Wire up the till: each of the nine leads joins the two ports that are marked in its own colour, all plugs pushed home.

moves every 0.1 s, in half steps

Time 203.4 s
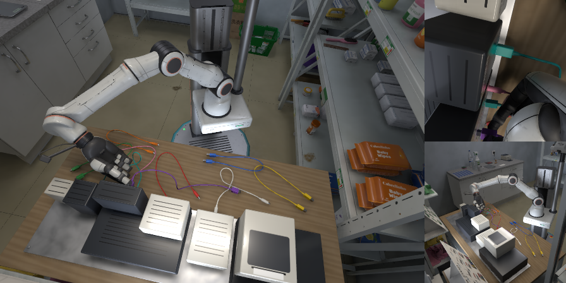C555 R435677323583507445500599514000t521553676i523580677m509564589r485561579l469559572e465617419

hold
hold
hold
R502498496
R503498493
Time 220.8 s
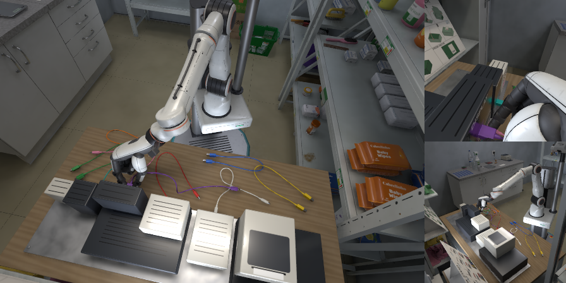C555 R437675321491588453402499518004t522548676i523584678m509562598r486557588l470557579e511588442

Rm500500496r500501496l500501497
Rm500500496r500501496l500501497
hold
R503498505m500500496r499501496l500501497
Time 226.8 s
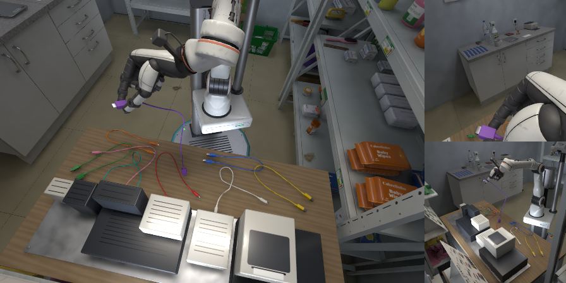C555 R447602347443572461443500582005t521548676i522584678m510564588r486561580l469560572e516587447

hold
hold
hold
hold
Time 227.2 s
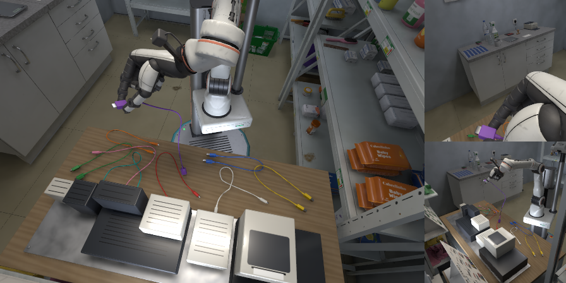C555 R447602347443572461443500582005t521548676i522584678m510564588r486561580l469560572e516587447

R503488501
R509476499
R513466498
R514460496
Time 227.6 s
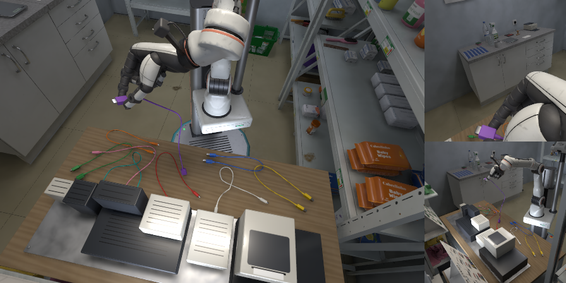C555 R449596347443572461443500582005t521548676i522584678m510564588r486561580l469560572e516588445

R520460494
R525464491
R533470488
R536476486
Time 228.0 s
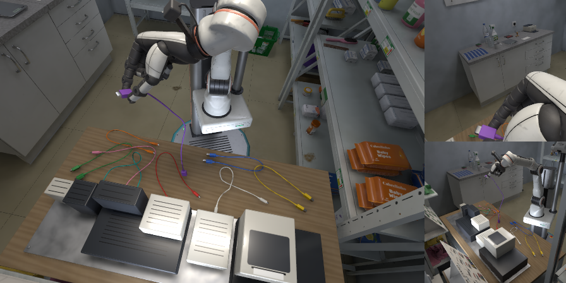C555 R455589345443572461443500582005t522548676i522584678m510564588r486561580l469560572e517589440

R540484485
R540490485
R542496484
R542500484
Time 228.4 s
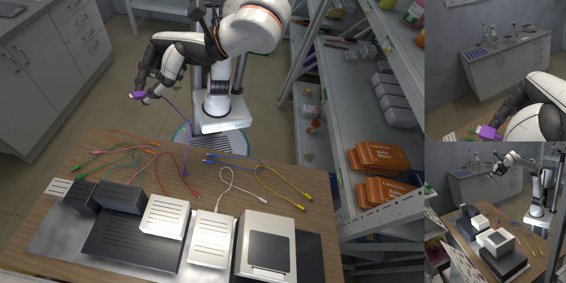C555 R464587341443572461443499582005t522548676i522584678m510564588r486561580l469560572e519590434

R542504484
R539510486499500498500
R529524490
R516534494
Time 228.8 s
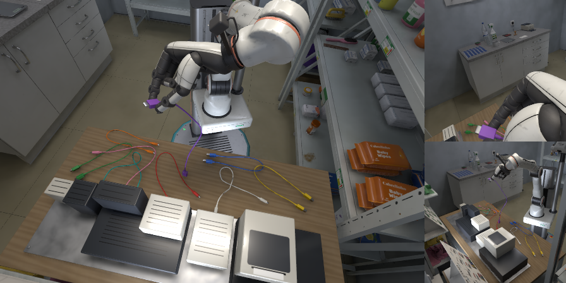C555 R472591338443572461443500582005t522548676i522584678m510564588r486561580l469560572e521591431

R504532499
R501524502
hold
R499502503
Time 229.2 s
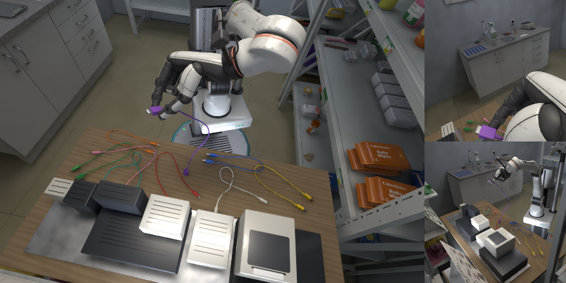C555 R472596338443572461443500582005t522548676i522584678m510564588r486561580l469560572e521590434

hold
hold
hold
hold
